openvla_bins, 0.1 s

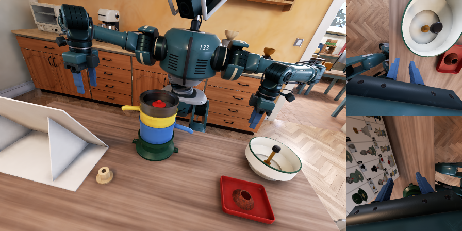R -308 -105 555, -14 83 54, 17 -52 84, 60. L 323 31 633, -14 83 54, -30 49 -82, 27. Base. Camera 481, 13 -83 -54

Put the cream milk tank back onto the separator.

128 128 128 128 128 128 139 144 135 133 130 119 122 63 128 128 128
